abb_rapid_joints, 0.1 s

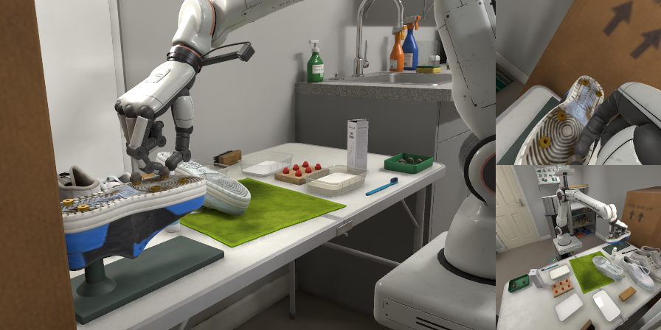R joints -25 12 97 21 73 -107, 499 354 858, 1 3 -100, -7 100 3, 2, tips 24 49 155, 26 81 157, 9 64 89, -14 61 79, -31 59 72. Torso joints 282. Base. Camera -164 844 1072, 66 -71 -24, -73 -68 -3
MoveAbsJ [-24.6,12.1,96.6,20.8,73.3,-107.0], vmax, fine, tool0;
g_MoveTo 2.4;
Set_thumb [24.5,48.7,155.0];
Set_index [25.6,80.8,157.1];
Set_middle [9.4,64.1,89.3];
Set_ring [-14.0,61.0,79.4];
Set_little [-31.4,59.1,72.5];
Set_torso [282.1];
Set_base [0.0,0.0,0.0];

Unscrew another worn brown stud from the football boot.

MoveAbsJ [-24.3,19.6,86.8,13.7,90.1,-124.7], vmax, fine, tool0;
g_MoveTo 0.0;
Set_thumb [26.2,59.8,149.9];
Set_index [27.7,71.6,152.8];
Set_middle [9.4,64.1,89.2];
Set_ring [-14.2,61.3,78.9];
Set_little [-30.9,58.9,73.2];
Set_base [0.0,0.1,0.0];
